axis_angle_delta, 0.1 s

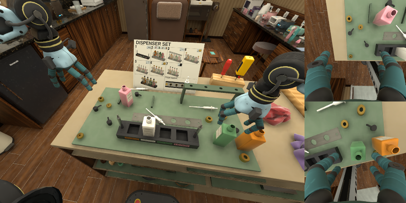R 399 -258 174, 0 1 -100, -28 -96 -1, 73, tips 19 -45 131, 19 45 131, -19 44 131, -19 -45 131. L 443 349 259, 0 0 -100, 0 -100 0, 112, tips 19 66 131, 19 -66 131, -19 -66 131, -19 66 131. Base. Camera 131 10 546, 66 9 -74, 13 -99 0

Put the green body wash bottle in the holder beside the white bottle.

right position: 0.0 -1.2 -0.1; rotation: -0.77 0.39 -0.51 0.8; index: 0.0 0.0 0.0; middle: 0.0 0.0 0.0; ring: 0.0 0.0 0.0
left position: 0.0 0.0 0.0
base: 0.0 0.0 0.0
